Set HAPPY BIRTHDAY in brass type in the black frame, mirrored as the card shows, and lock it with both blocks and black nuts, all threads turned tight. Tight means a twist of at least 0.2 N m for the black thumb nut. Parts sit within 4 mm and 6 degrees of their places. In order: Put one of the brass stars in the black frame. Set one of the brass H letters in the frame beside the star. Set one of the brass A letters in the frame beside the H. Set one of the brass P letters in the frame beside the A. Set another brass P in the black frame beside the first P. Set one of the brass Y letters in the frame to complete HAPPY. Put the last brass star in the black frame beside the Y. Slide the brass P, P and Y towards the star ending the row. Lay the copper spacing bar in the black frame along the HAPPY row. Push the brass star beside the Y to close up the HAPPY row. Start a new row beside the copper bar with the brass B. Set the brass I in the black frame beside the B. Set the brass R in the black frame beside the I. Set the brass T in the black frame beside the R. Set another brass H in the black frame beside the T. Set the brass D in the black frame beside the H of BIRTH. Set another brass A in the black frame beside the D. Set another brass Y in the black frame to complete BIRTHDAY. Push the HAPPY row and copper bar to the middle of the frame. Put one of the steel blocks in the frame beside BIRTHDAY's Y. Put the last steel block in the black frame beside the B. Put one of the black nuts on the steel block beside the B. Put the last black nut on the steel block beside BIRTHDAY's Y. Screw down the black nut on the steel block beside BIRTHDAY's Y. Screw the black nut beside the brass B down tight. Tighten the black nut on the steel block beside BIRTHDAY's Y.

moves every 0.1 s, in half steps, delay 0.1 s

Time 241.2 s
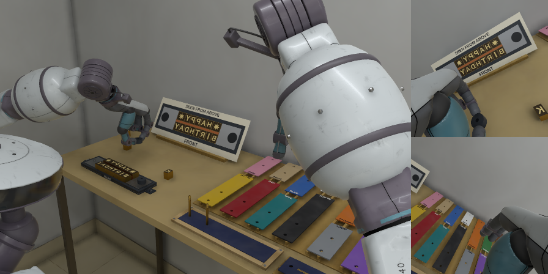C523 R543571417500600500564500577119t521486652i530630654m506630655e557593317 L443619524503600503458504409009t524463633i527423635m509444578e321606519

L383490518500456504500e434500471
L385500519500458504500e430510470
L394520519501462503500e434516467
L432554514499474502500
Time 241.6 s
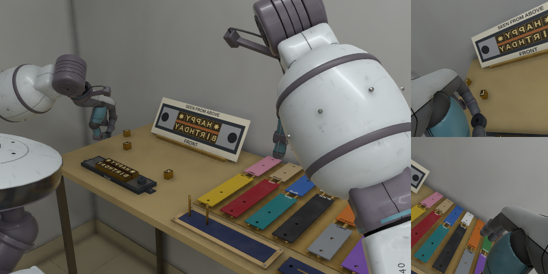C523 R543571416500600500564500577119t521486652i530630654m506630655e557593317 L421617528501600503485503401009t524463633i527423635m509444578e310607515

L471582506
L495582502
L500558500
L501528498
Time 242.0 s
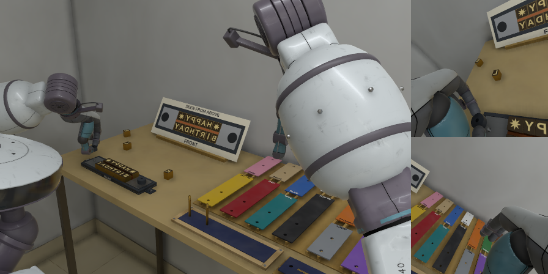C523 R543571417500600500564500577119t521486652i530630654m506630655e557593317 L412633531500600503496503400009t524463633i527423635m509444578e300614510

hold
Lt502495498i500506497
hold
L499500502
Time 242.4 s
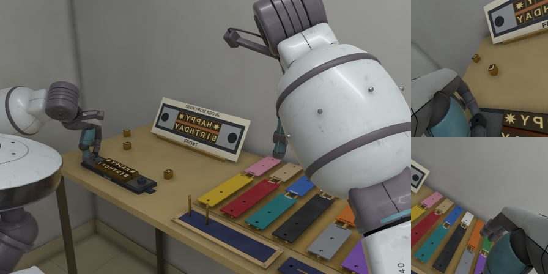C523 R543571417500600500564500577119t521486652i530630654m506630655e557593317 L412635530500600503496503400009t525463633i526423635m509444578e300614510

L498504504504498497500
L496508505506498492500
L496510503504500491500
L499508502
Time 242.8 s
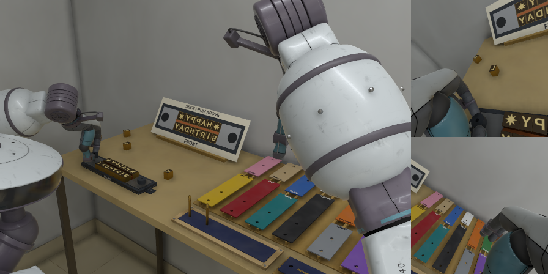C523 R543571417500600500564500577119t521486652i530630654m506630655e557593317 L412636531503600505497505400009t525463633i526423635m509444578e298615509

L500508500
L500510500
L500510500
hold
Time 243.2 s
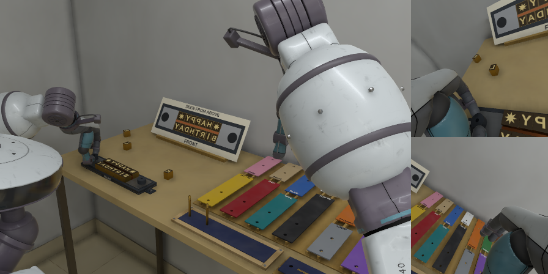C523 R543571417500600500564500577119t521486652i530630654m506630655e557593317 L412638531505600506497506400009t525463633i526423635m509444578e296616508

hold
L502502501500512500500
L501502503500526500500
L501502503500550500500
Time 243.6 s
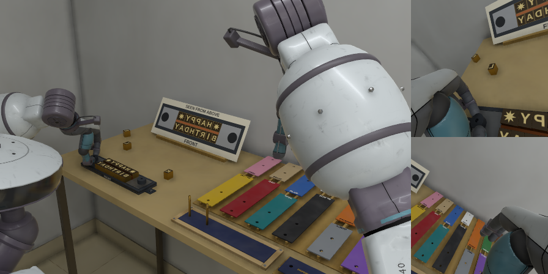C523 R543571417500600500564500577119t521486652i530630654m506630655e557593317 L412638531505600505491506401009t525463633i526423635m509444578e293617506

L501504503499570497500
L501504503499582497500
L503502504499586497500
L503502504499586497500
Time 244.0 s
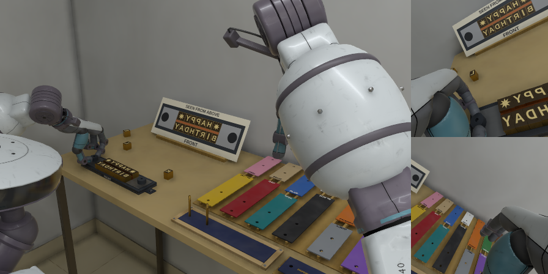C523 R543571417500600500564500577119t521486652i530630654m506630655e557593317 L412639532506600502442505419009t525463632i526423635m509444578e282620497

L504502502499584497500
L504502502499578497500
L504502502499566497500
L504500502499550497500
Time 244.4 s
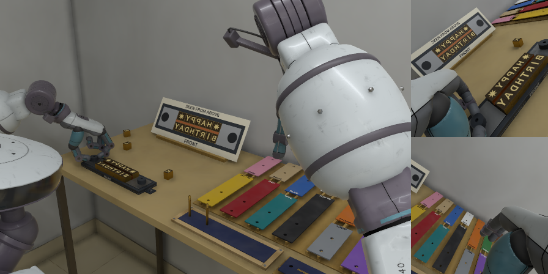C523 R543571417500600500564500577119t521486652i530630654m506630655e557593317 L413639532506600498406505466009t525463633i526423635m509444578e280621496

L502500501499526497500
hold
hold
hold
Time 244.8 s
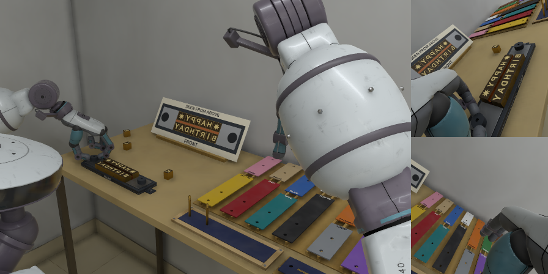C523 R543571417500600500564500577119t521486652i530630654m506630655e557593317 L413639532507600496402506482009t525463633i526423635m509444578e281621497

L501502498t500497499i500504498
L501502498502500501500t500499500i500501500
L500502500504500502500t500501500i500499500
hold
L501500498t500501500i500499500
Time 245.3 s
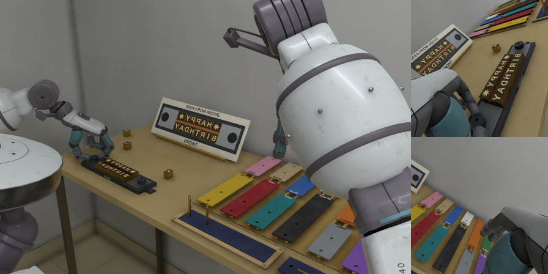C523 R543571416500600500564500577119t521486652i530630654m506630655e557593317 L413639532506600498402506482011t525464633i526422635m509444578e281621497

L500496500t500501500i500499500
L500486500498500499500t500504500i499496500
L500472500496500498500t500507502i499492500m500501505
L500462500t499505501i499494500m500502509
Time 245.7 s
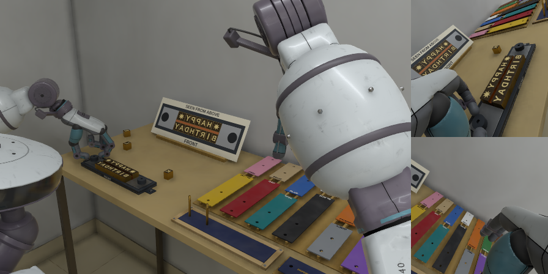C523 R543571417500600500564500577119t521486652i530630654m506630655e557593317 L413636532507600497402506482018t525469633i526417635m509444579e282621497

L499460502t499501500m500502509
L500472500m500500507
Lm500500506
Lt500499500
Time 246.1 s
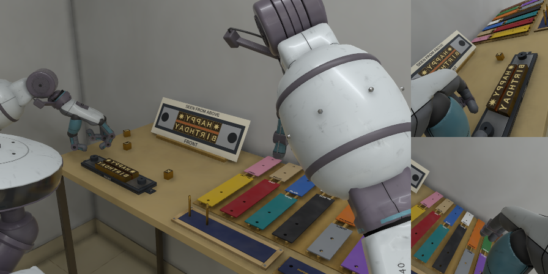C523 R543571417500600500564500577119t521486652i530630654m506630655e557593317 L413630532507600496402506482020t524470633i525414635m509446590e283620499

hold
L502498501t500502500i500498500
L502484501t500505500i499495500
L498472499499498502500t500508503i499492503
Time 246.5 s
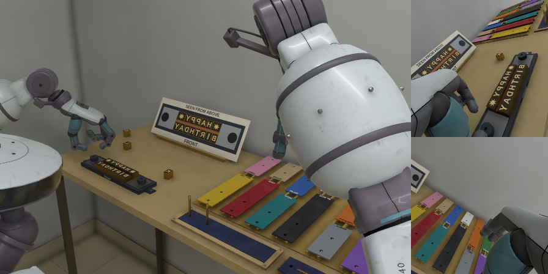C523 R543571417500600500564500577119t521486652i530630654m506630655e557593317 L413629532507600496402506482022t524472633i525412635m509446592e284620499

L488470492500486504500t497510509i498491508
L477476483502470505500t496510514i498493512
L468488474501454507500t498509514i498490515
L462500469499444511500t500510510i499493510
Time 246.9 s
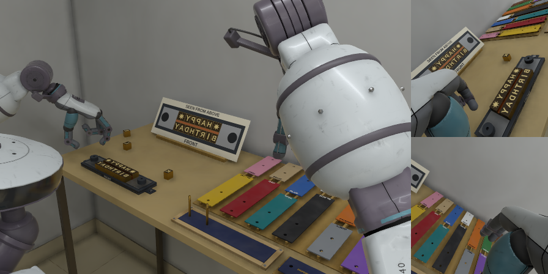C523 R543571417500600500564500577119t521486652i530630654m506630655e557593317 L409624529504600498408503462042t521485648i522399650m509446592e282619497

L459514470499440513500t502507505i499495504
L461524471499442513500t503504502i500496501
L469522477498454508500
L480516486497470505500t502501500
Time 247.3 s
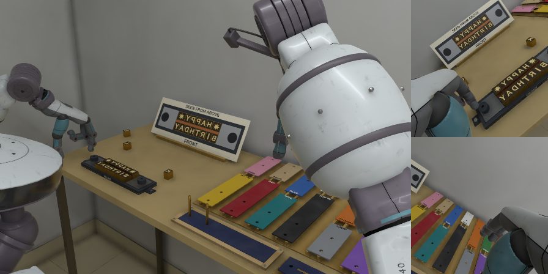C523 R543571417500600500564500577119t521486652i530630654m506630655e557593317 L400627523498600497431497428052t524492653i521392654m509446592e278620494

L490508493498486504500t498501500
hold
hold
L500500500499500502500t499500500
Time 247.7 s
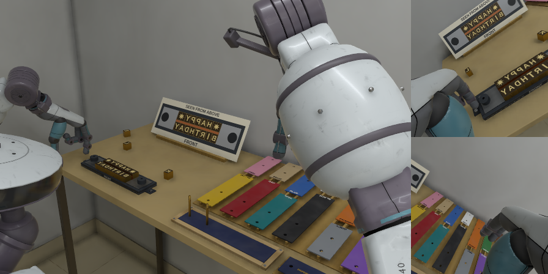C523 R543571417500600500564500577119t521486652i530630654m506630655e557593317 L399628522497600496436495424053t522493653i522392655m509446592e278620494

hold
hold
L500510500
L497520501501500498500
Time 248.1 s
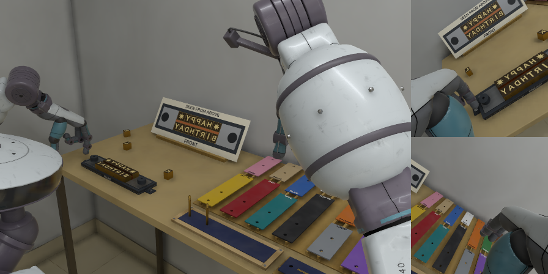C523 R543571417500600500564500577119t521486652i530630654m506630655e557593317 L399628522496600496436495423053t522493653i522392655m509446592e278620494

L498524504
L503520508
L514512518
L525506523
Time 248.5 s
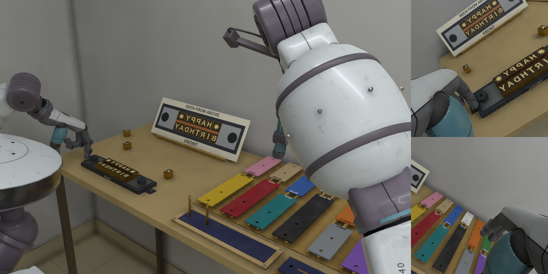C523 R543571417500600500564500577119t521486652i530630654m506630655e557593317 L399633524497600496436495423053t522493653i522392655m509446592e277620492

L535502514
L540500499
Re500502500 L534500478i501500500e523490522
L528500458
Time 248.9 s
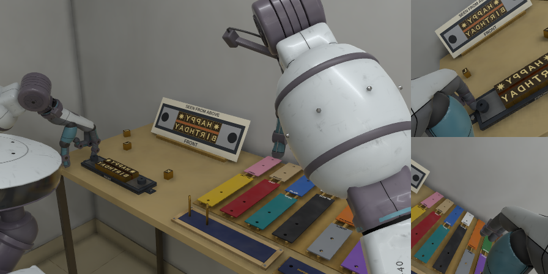C523 R542571418500600500564500577119t521486652i530630654m506630655e557593318 L404634526496600497439495421052t522493653i520393654m509446592e283619498

L516498448i503498500
L504498444
L486498458i505511502
L465496481i506526505
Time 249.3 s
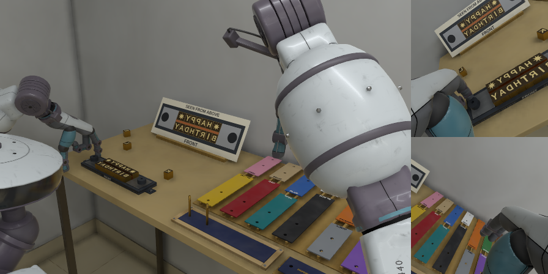C523 R544571417500600499564500577119t521486652i530630654m506630655e557593318 L405634519497600497439495421065t522493653i519368650m509446592e282619498

L459498507i502533505
L467500529i498539505
L485500537i493544504
L503500532i494548503
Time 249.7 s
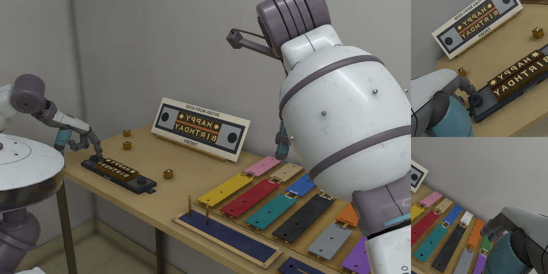C523 R543571417500600500564500577119t521486652i530630654m506630655e557593317 L401633525497600496435495424057t521492653i523384654m509446592e278620493

L528500511i500535499
L541498497i499507499
L536500479i498485501
L526502463i498472503
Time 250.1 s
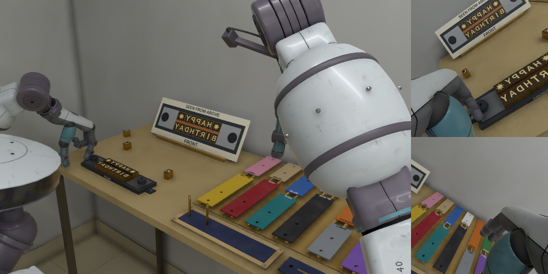C523 R542571417500600500564500577119t521486652i530630654m506630655e557593318 L405633524497600496437495423037t522492653i524423652m509446592e282619498

L508506460i497465503
L487508467i498465501
L467506487i498470498
L456502504i498479497
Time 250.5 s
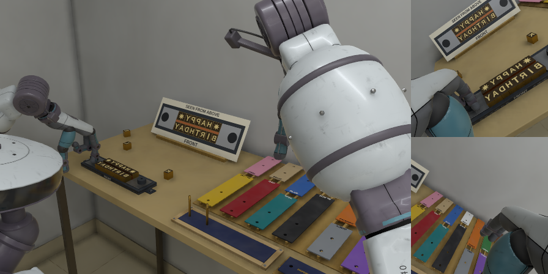C523 R543571416500600500564500577119t521486652i530630654m506630655e557593317 L405633517497600497435496424054t522492653i525390655m509446592e280620496

L461500526i497486497
L474500545i493487497
L500502553i493486496
L524504544i495487497
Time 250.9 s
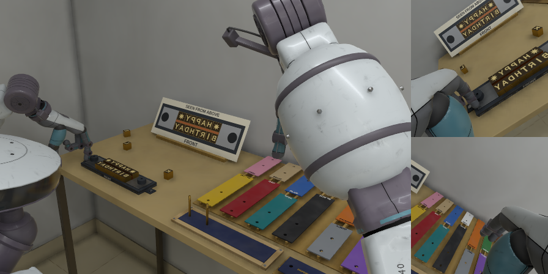C523 R542571417500600500564500577119t521486652i530630654m506630655e557593318 L399633523497600496435495424059t521493653i520381653m509446592e277620492

L538502522i499502500
L540498499i502512502
L530498479i503512502
L516500466502500501500i502508501
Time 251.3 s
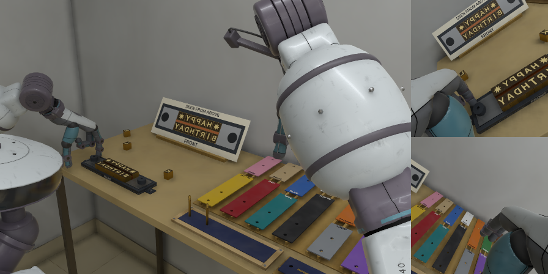C523 R543571417500600500564500577119t521486652i530630654m506630655e557593317 L407633524497600496436495423056t521492653i520386654m509446592e284620499

L497500459i501506501
L477500460i501509502
L460500477i500514502
L451500497i498519502
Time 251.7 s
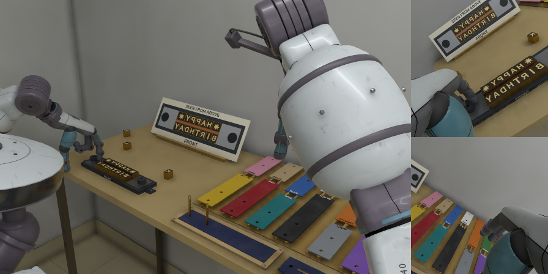C523 R544571416500600500564500577119t521486652i530630654m506630655e557593317 L405633517497600497434496425059t521492653i526380654m509446592e281620496

L457500522i497520501
L465502541i493519500
L494504546i496503499
L523502537i498494500
